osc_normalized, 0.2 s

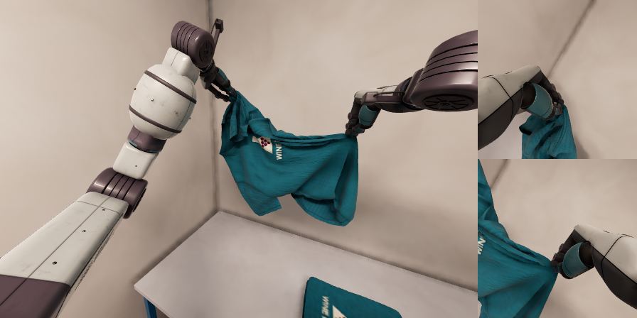R 702 -158 751, 64 7 -77, 76 7 64, 0, tips 18 52 152, 30 58 154, 6 66 154. L 780 258 877, 73 -49 -49, -56 -83 0, 0, tips 22 -47 154, 31 -66 156, 6 -63 154. Base. Head 17 14. Camera 136 28 786, 93 29 -25, 30 -96 0

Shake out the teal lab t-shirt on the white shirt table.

[0.000, 0.000, 0.000, 0.000, 0.000, 0.000, 1.00, 0.000, 0.000, 0.000, 0.000, 0.000, 0.000, 0.000, 0.000, 0.000, 0.000, 0.000, 0.000, 0.000, 0.000, 0.000, 1.00, 0.000, 0.000, 0.000, 0.000, 0.000, 0.000, 0.000, 0.000, 0.000, 0.000, 0.000, 0.000, 0.000, 0.000]
